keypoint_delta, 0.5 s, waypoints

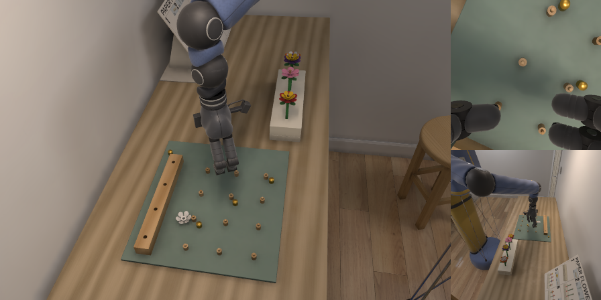R -56 721 686, 2 100 -2, 26 -2 -96, 45, tips 0 -35 159, 15 33 160, -15 33 160. Base. Camera 817, -4 71 70, 100 6 0

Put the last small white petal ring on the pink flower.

R405559373507500505488501501t500499500i500500500m500500500
